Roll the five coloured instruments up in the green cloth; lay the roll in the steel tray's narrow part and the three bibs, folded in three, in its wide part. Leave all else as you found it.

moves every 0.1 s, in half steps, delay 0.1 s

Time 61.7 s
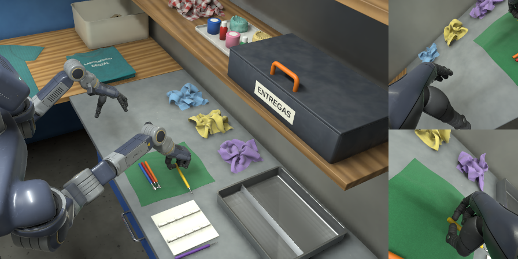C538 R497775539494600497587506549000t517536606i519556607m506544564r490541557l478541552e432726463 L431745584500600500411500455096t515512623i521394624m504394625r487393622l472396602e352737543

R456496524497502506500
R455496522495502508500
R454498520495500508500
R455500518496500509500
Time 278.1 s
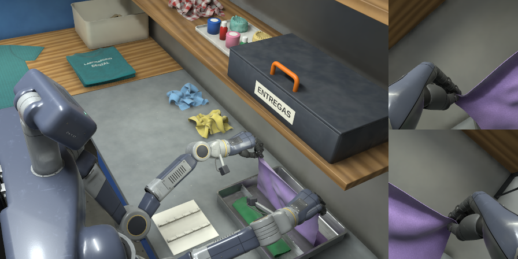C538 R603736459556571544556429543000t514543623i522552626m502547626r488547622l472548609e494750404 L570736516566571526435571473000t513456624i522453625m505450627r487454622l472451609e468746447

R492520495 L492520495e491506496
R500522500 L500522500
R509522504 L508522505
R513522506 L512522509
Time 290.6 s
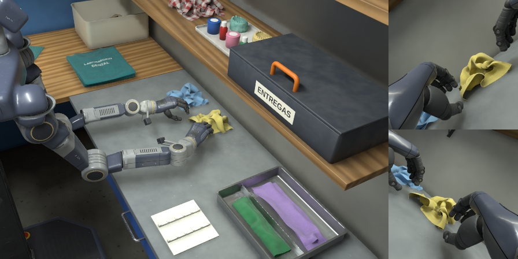C538 R522773586532571562533430563031t515524625i521570625m505570625r487570621l472572609e426755517 L503773621567571522433571478030t515476624i521431625m504431625r487430622l472428609e379757575

L501504497501500497500
hold
hold
hold
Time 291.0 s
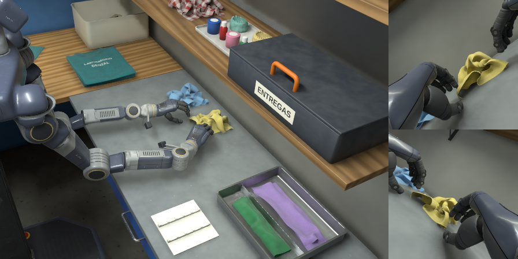C538 R523774586532569565530428562031t515524625i521570625m505570625r487570621l472572609e427754517 L503775620568569523434572478030t515476624i521431625m504431625r487430622l472428609e378758578

hold
hold
R498500501
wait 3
L502498499
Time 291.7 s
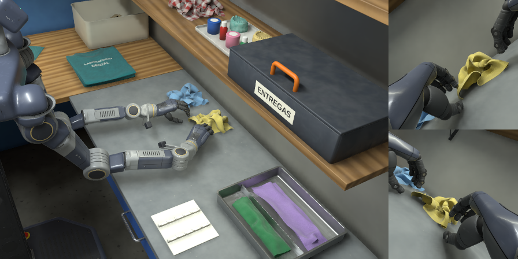C538 R523775586532569565530428562031t515524625i521570625m505570625r487570621l472572609e427754517 L503775620568569523434572478030t515476624i521431625m504431625r487430622l472428609e378758578

R497500499 L508500498
L514502496
L518502494
L518498499
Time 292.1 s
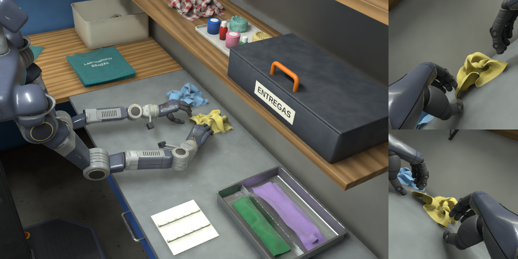C538 R522775586532569565530428562031t515524625i521570625m505570625r487570621l472572609e427754517 L507776619568569523434572478030t515476624i521431625m504431625r487430622l472428609e381757578

L518498503
L517500506
L517498509
L515498510
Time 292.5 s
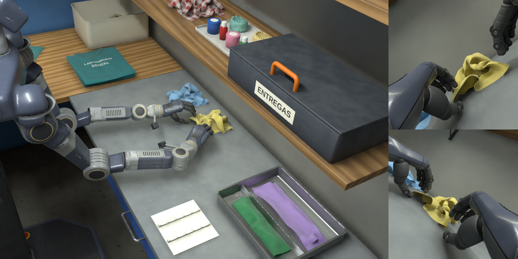C538 R522775586532569565530428562031t515524625i521570625m505570625r487570621l472572609e427754517 L511776621568569523434572478029t515475624i521431625m504431625r487430622l472428609e384755582

L511498510
L506498510
L502498508
L500498504t500501500
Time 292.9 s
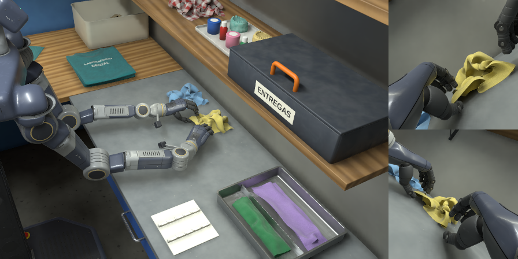C538 R522775586532569565530428562031t515524625i521570625m505570625r487570621l472572609e427754517 L513776623568569523434572478029t515475624i521431625m504431625r487430622l472428609e386755584

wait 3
Lt500501500
hold
L499498498
hold
hold
Lt500501500
Lt500499500i500501500m500502500r500503500l500503500
Lt500496500i500504500m500504500r500505500l500505500
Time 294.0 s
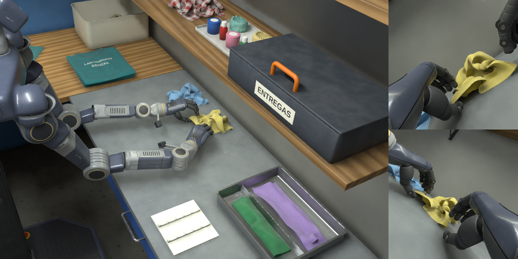C538 R522775586532569565530428562031t515524625i521570625m505570625r487570621l472572609e427754517 L514776623568569523434572478030t515476624i521431625m504431625r487430622l472428609e387754585

Lm500504500r500505500l500505500
L498498501t500496500i500504500m500504500r500505500l500505500
L499500503t500496500i500504500m500504500r500505500l500505500
Lt500496500i500504500m500504500r500505500l500505500
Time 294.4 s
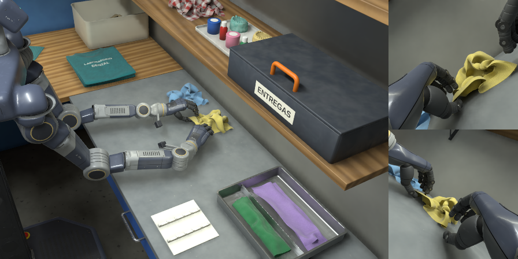C538 R522775586532569565530428562031t515524625i521570625m505570625r487570621l472572609e427754517 L514776624568569523434572478020t515471624i521436625m504436625r487437622l472435609e387754586

Lt500496500i500504500m500504500r500506500l500505500
Lt500496500i500504500m500504500r500506500l500505500
L497498499t500496500i500504500m500504500r500506500l500505500
Lt500496500i500504500m500505500r500506500l500505500
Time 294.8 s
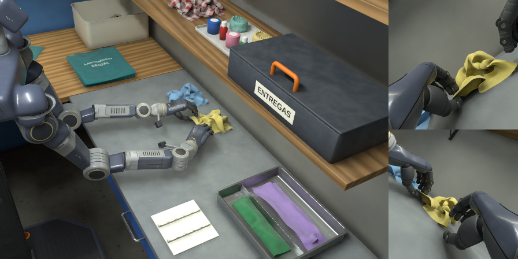C538 R522775586532569565530428562031t515524625i521570625m505570625r487570621l472572609e427754517 L514776624568569523434572478011t515467624i521440625m504441625r487443622l472441609e387754586

Lt500496500i500504500m500505500r500506500l501505500
Lt500496500i500504500m500505500r500506500l501505500
Lt500496500i500504500m500505500r500505500l500505500
Lt500496500i500505500m500505500l500505500
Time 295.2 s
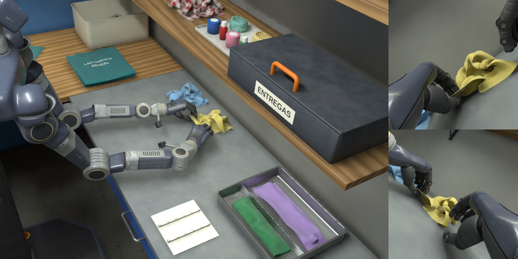C538 R522775586532569565530428562031t515524625i521570625m505570625r487570621l472572609e427754517 L514776624568569523434572478000t515461624i521445625m504447625r487451622l472447609e387754586

Lt500495500i500505500m500505500
Lt500495500i500505500m500505500
Lt500493499i500507498
Lt500492497i500505498m500503498
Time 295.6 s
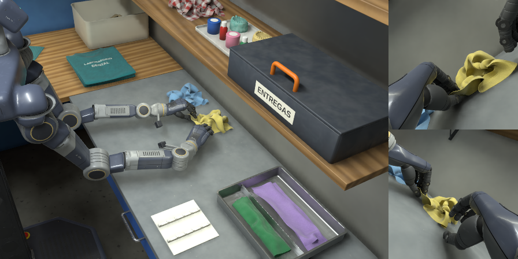C538 R522775586532569565530428562031t515524625i521570625m505570625r487570621l472572609e427754517 L514776624568569523434572478000t515461626i521447626m504450627r487453622l472451609e387754586

Lt501480492i499511495m500506496
Lt503469486i498517493m500509495
Lt504465483i497519491m501510494
hold
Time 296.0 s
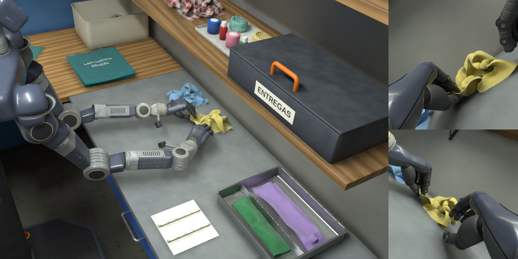C538 R522775586532569565530428562031t515524625i521570625m505570625r487570621l472572609e427754517 L514776624568569523434572478000t514458625i519448626m503451626r487453622l472451609e387754586

Lt505468484m502509495
hold
hold
Li496518492
hold
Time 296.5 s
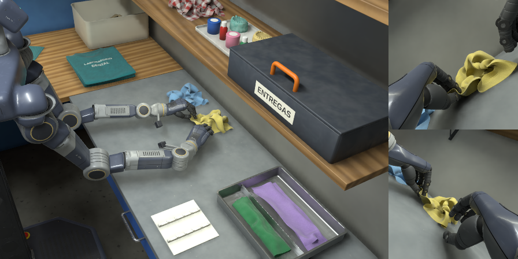C538 R522775586532569565530428562031t515524625i521570625m505570625r487570621l472572609e427754517 L514776624568569523434572478000t516456624i524448626m506450626r487453622l472451609e387754586

hold
Li498519491
Li499520491
Le505496497
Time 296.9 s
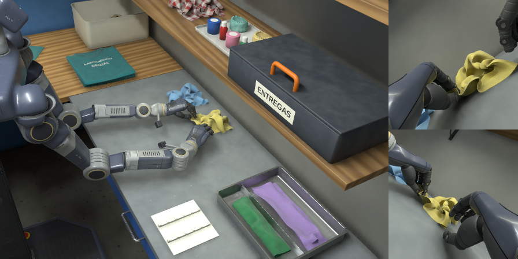C538 R522775586532569565530428562031t515524625i521570625m505570625r487570621l472572609e427754517 L514776624568569523434572478000t515456624i521448626m506450626r487453622l472451609e387754586

hold
Le505498497
hold
Le506496499
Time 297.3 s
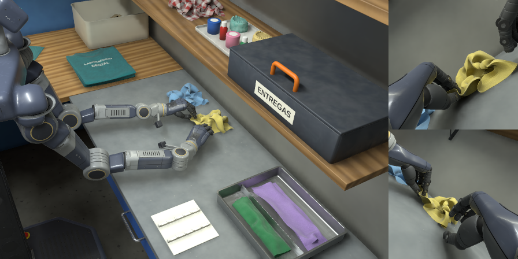C538 R522775586532569565530428562031t515524625i521570625m505570625r487570621l472572609e427754517 L514776624568569523434572478000t516456624i522448626m506450626r487453622l472451609e387754585

hold
Le505496497
Le507498496
Le507498496
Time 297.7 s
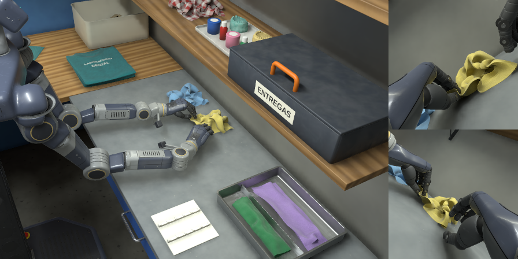C538 R522775586532569565530428562031t515524625i521570625m505570625r487570621l472572609e427754517 L514776624568569523434572478000t516456624i522448626m506450626r487453622l472451609e387754584

R496496498 L498494501
R491490489 L498480501
R487486478 L498466501
R483484471503504505500 L496456498e493504527
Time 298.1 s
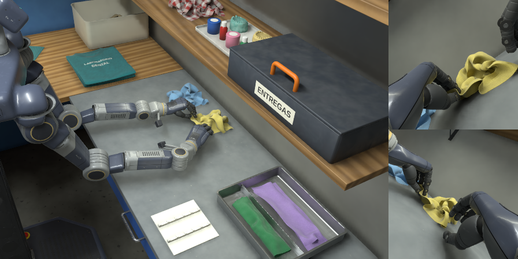C538 R521774585532569565530428562031t515524625i521570625m505570625r487570621l472572609e425755516 L514773624568569523434572478000t516456624i522448626m506450626r487453622l472451609e387754585

R482482469507510508500 L495452496e492506533
R483486475508514509500 L495458499501498502500e496502521
R487490482509514511500 L497466495501498502500e502498508
R489492486511514510500 L497472495503498501500e503498501
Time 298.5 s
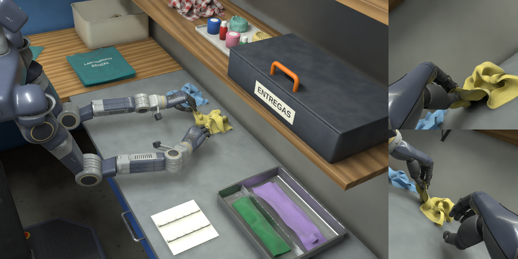C538 R519771579532568565538427557031t515524625i521570625m505570625r487570621l472572609e420758513 L513765623568570524434572478000t516456624i522448626m506450626r487453622l472451609e385755589

R492494486511514510500 L497476495503498501500e503498498
R491494489510514513500 L497478495501498502500e503498498
R492494491510516513500 L497480495501498502500e505498497
R490496492509514511500 L495480496503496501500e505498497
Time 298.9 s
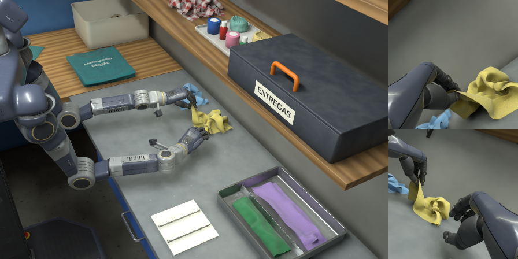C538 R517770576534566567552428545031t515524625i521570625m505570625r487570621l472572609e413761511 L513759622566570526433571478000t516456624i522448626m506450626r487453622l472451609e386755589

R492494491509514511500 L495480496e505496497
R492494491509514511500 L496478493501498502500
R490496492509516511500 L496478493501498502500
R490494492511516510500 L496476493503498501500
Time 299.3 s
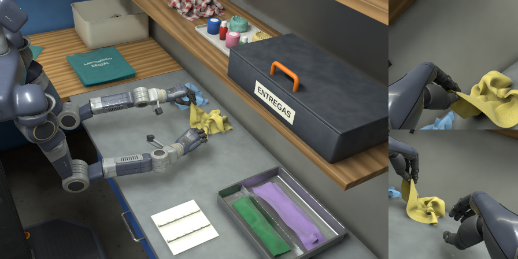C538 R515769574536564568563430534031t515524625i521570625m505570625r487570621l472572609e408763509 L513755621565571528433571478000t516456624i522448626m506450626r487453622l472451609e386754588

R489494490511514510500 L494474494503496501500
R488492488509514511500 L496474493504496502500
R488492488509514511500 L495472491
R489494490509514511500 L494472490501498502500
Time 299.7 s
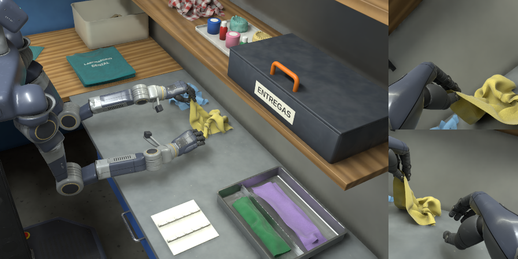C538 R514768572538563568571433522031t515524625i521570625m505570625r487570621l472572609e404764507 L512750620563571531433570477000t516456624i522448626m506450626r487453622l472451609e387754587

R489494493509514511500 L494472490502496503500
R488494491509514511500 L495472487504496502500
R489494490510516513500 L494472485503496501500
R489494493510516513500 L494472485504496502500
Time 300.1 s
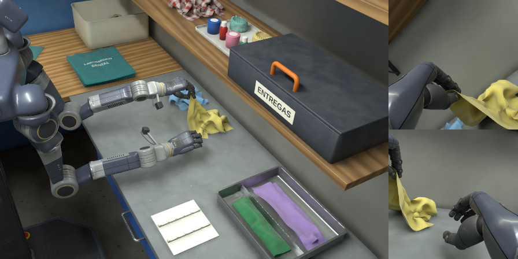C538 R511766570540561568579439508031t515524625i521570625m505570625r487570621l472572609e399765505 L511744617561571534432570477000t516456624i522448626m506450626r487453622l472451609e389753585

R489494493509514511500 L494472485504496502500
R490492492511514510500 L494472485
R490492492511514510500 L491474485501496502500
R489496493510514513500 L491472485502496503500
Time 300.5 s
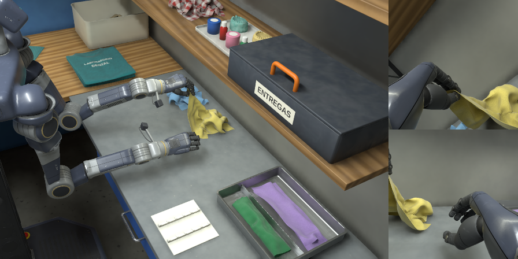C538 R510765568543559568584445495031t515524625i521570625m505570625r487570621l472572609e396765505 L510739615559571537432569477000t516456624i522447626m506450626r487453622l472451609e390752584

R487496494510514513500 L493472483504496502500
R487496494509516511500 L493474483504496502500
R489494493509516511500 L490474483504496502500
R488496495510514513500e476490538 L490474483504496502500
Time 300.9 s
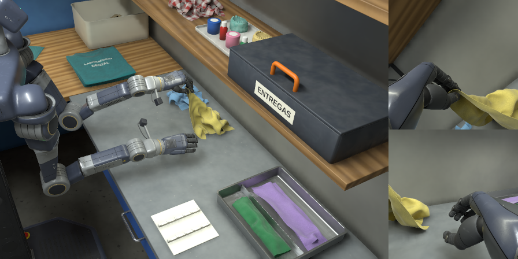C538 R508764566545558567587454482031t515524625i521570625m505570625r487570621l472572609e391764507 L508733611557572540431568476000t516456624i522447626m506450626r487453622l472451609e391751582

R488496495510514513500e474488543 L490474483504496502500
R488498495509514511500 L490474483504494502500
R487498494509516511500 L490474483504494502500
R485496495509516511500 L490474483504496502500
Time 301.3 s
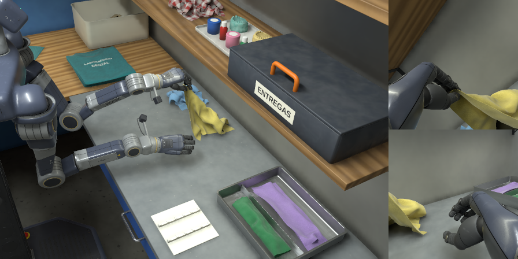C538 R506764565547557567588464469031t515524625i521570625m505570625r487570621l472572609e386762515 L506728607554572544430567475000t516456624i522447626m506450626r487453622l472451609e393749580

R486496496509514511500 L487474482502496503500
R488498495509514511500 L486474480502496503500
R485498495507514512500 L486474480505496504500
R485498498507514512500 L485476479505494504500
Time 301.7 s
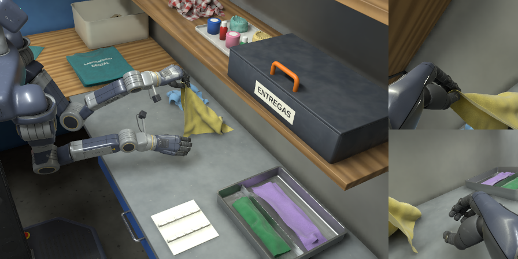C538 R503764564550557565586475455031t515524625i521570625m505570625r487570621l472572609e378754529 L504721603550572548429566475000t516456624i522447626m506450626r487453622l472451609e396747577

R486498496509514511500 L483476480504494502500
R486498496511514510500 L483476480504496502500
R486498496509516511500 L484476477504496502500
R486496499510516513500 L484476477505494504500
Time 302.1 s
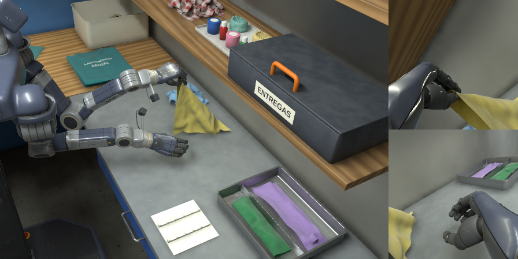C538 R500763563552557563582486445031t515524625i521570625m505570625r487570621l472572609e373745541 L500716599546571552429565474000t516456624i522447626m506450626r487453622l472451609e397745574

R486496499509514511500 L482476478505494504500
R489498497508512509500 L484480481504496502500
R489500497507510508500 L486484485504496502500
R492500498504508507500 L490488487
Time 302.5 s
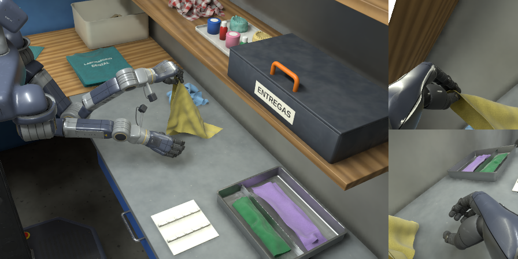C538 R498763563554557562577496436031t515524625i521570625m505570625r487570621l472572609e371736548 L497712595543571556428565473000t516456624i522447626m506450626r487453622l472451609e398743572

R494498501502504503500 L492490491501498502500
hold
hold
hold
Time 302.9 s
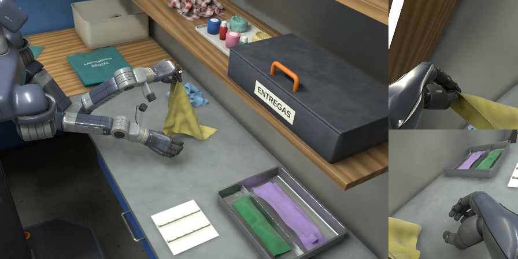C538 R497763563555557561575500434031t515524625i521570625m505570625r487570621l472572609e370731552 L496710593541571557428564473000t516456624i522447626m506450626r487453622l472451609e399742571

hold
hold
L498500501
hold
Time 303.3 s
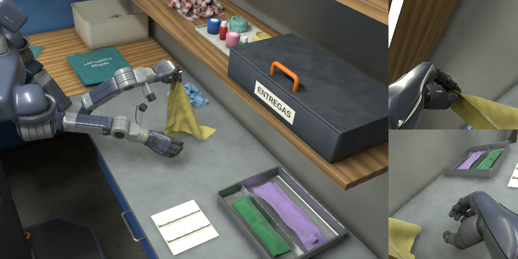C538 R497763563555557561575499434031t515524625i521570625m505570625r487570621l472572609e370732552 L496710593541571557428564473000t516456624i522447626m506450626r487453622l472451609e399742571

hold
hold
hold
hold
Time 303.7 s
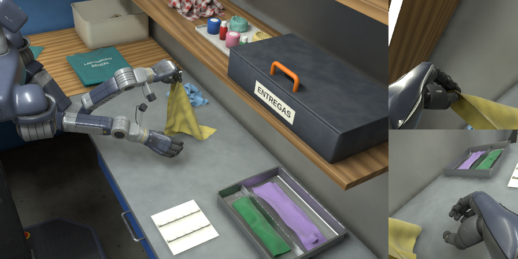C538 R497763563555557561575499434031t515524625i521570625m505570625r487570621l472572609e370732552 L496711593541571557428564473000t516456624i522447626m506450626r487453622l472451609e399742571

hold
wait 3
Re501514490
Re501536474
Re504548463
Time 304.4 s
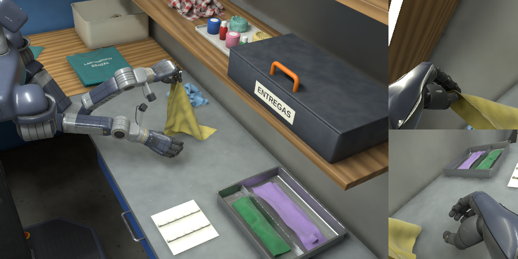C538 R497763563555557561575499434031t515524625i521570625m505570625r487570621l472572609e370733551 L496711593541571557428564473000t516456624i522447626m506450626r487453622l472451609e399742571

Re505550457
Re509550453
Re513552448
Re518550445
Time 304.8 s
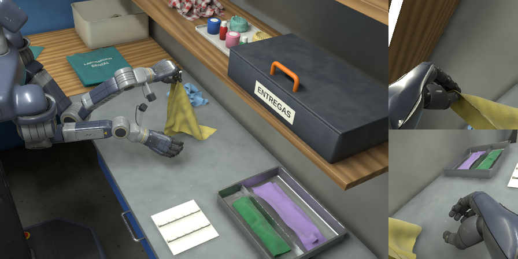C538 R497763563555557561575499434031t515524625i521570625m505570625r487570621l472572609e371744541 L496710593541571557428564473000t516456624i522447626m506450626r487453622l472451609e399742571

Re524548442
Re528544442
Re531540442
R499498498e534536443
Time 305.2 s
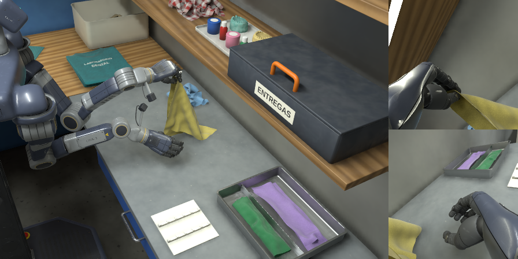C538 R497763563555557561575499433031t515524625i521570625m505570625r487570621l472572609e375754528 L496711593541571557428564473000t516456624i522447626m506450626r487453622l472451609e399742571

Re536530446
Re534524452
Re533520457
Re530516461
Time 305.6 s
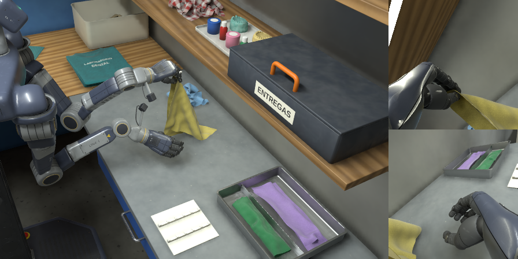C538 R497763563555558561575499433031t515524625i521570625m505570625r487570621l472572609e383761516 L496711593541571557428564473000t516456624i522447626m506450626r487453622l472451609e399742571

R497498499502500499500t500504500i500497500m499496500r500496500l500496500e526510466
R495496499503498498500i500496500e517508469
R492494498507494496500t500501500i500498500m500499500
R489490497510490494500t501508498i500497499m500499499
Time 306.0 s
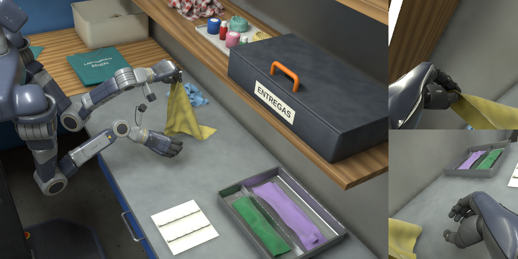C538 R496763563555556563575500434024t515527625i521567625m504567625r487566621l472568609e388764507 L496711593541571557428564473000t516456624i522447626m506450626r487453622l472451609e399742571

R486488499513488490500t500501500i500499500m500499500
R484490500513490490500t500506499i500498500m500498500
R481490504513488490500t501510497i500495499m500497499
R477492509513488490500t500498500i501500500m500499500
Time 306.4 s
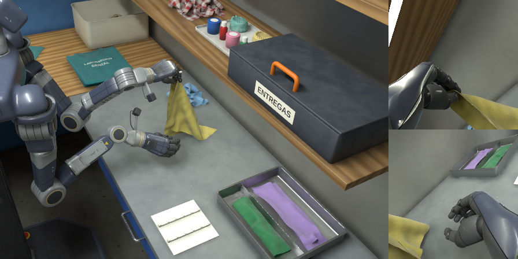C538 R494760563552546572580501441019t515532624i521565625m504566625r487566621l472568609e389766496 L496711593541571557428564473000t516456624i522447626m506450626r487453622l472451609e399743571

R474492515513488490500
R469496526509492492500t499492502i500503501m500501501
R464500538507496496500
R464504545
